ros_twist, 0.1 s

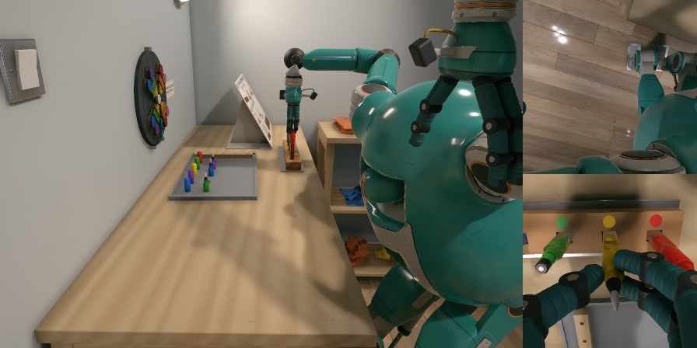R 157 -573 134, 2 1 -100, 22 97 1, 6, tips 0 -12 145, 12 11 146, -12 11 147. L 242 285 309, 0 0 -100, 0 -100 0, 126, tips 0 75 145, 12 -74 147, -12 -74 147. Base. Camera 580 645 441, -23 -91 -35, -97 25 0

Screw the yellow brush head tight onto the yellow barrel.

right_twist: {linear: {x: -0.004, y: 0.005, z: 0.000}, angular: {x: -0.01, y: 0.00, z: -1.64}}
right_gripper: {position: 0.000}
right_thumb: {thumb_x: 0.000, thumb_y: 0.000, thumb_z: 0.000}
right_index: {index_x: 0.000, index_y: 0.000, index_z: 0.000}
right_middle: {middle_x: 0.000, middle_y: 0.000, middle_z: 0.000}
left_twist: {linear: {x: 0.000, y: 0.000, z: 0.000}, angular: {x: 0.00, y: 0.00, z: 0.00}}
left_gripper: {position: 0.126}
left_thumb: {thumb_x: 0.000, thumb_y: 0.000, thumb_z: 0.000}
left_index: {index_x: 0.000, index_y: 0.000, index_z: 0.000}
left_middle: {middle_x: 0.000, middle_y: 0.000, middle_z: 0.000}
cmd_vel: {linear: {x: 0.000, y: 0.000}, angular: {z: 0.00}}
